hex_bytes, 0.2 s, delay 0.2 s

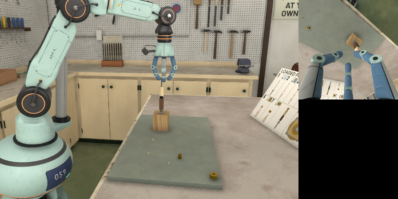R 62 209 1108, -1 100 1, 8 -1 100, 33, tips 0 -24 146, 21 12 147, -21 12 147. Base. Camera 1397, 0 27 96, 100 0 0

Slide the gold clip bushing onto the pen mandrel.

7725F18F48047EF7FFC61800800800800800800800800800800800800
